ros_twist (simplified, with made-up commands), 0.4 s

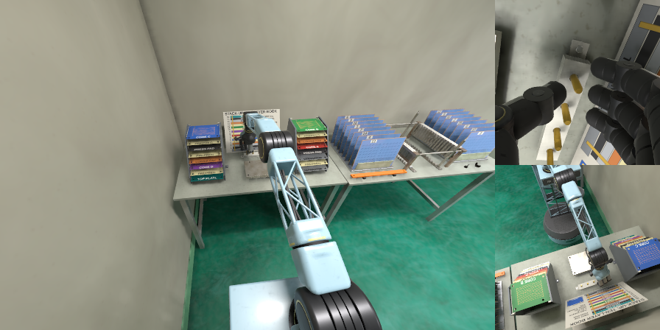R 1044 83 72, 18 5 -98, 95 26 19, 22, tips 0 -24 176, 30 21 178, 0 21 178, -30 21 178. Base. Head -6 43. Camera 23 194 877, 73 -8 -68, -11 -99 0

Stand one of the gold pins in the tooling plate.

twist: {linear: {x: 0.001, y: -0.002, z: -0.033}, angular: {x: 0.00, y: 0.00, z: 0.00}}
gripper: {position: 0.010}
thumb: {thumb_x: 0.000, thumb_y: 0.014, thumb_z: 0.000}
index: {index_x: 0.000, index_y: -0.014, index_z: 0.000}
middle: {middle_x: 0.000, middle_y: -0.014, middle_z: 0.000}
ring: {ring_x: 0.000, ring_y: -0.014, ring_z: 0.000}
cmd_vel: {linear: {x: 0.000, y: 0.000}, angular: {z: 0.000}}
head: {pan: 0.00, tilt: 0.00}
